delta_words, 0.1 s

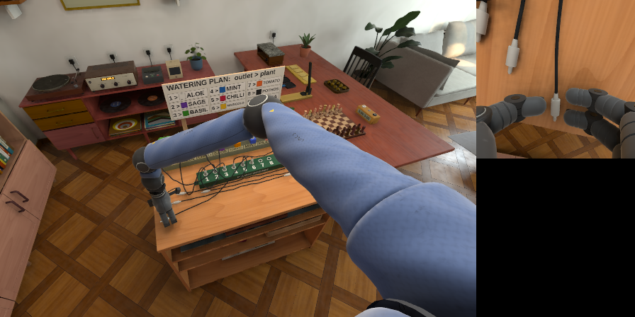R -319 896 484, -2 100 -2, 49 -1 -87, 22, tips 0 -23 158, 15 22 160, -15 22 160. Base. Camera 921, 0 73 68, 100 0 0

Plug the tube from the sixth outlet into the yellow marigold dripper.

R down 11 away 1 ccw 1 close 1t500499501i500500500m500500500 B500500500
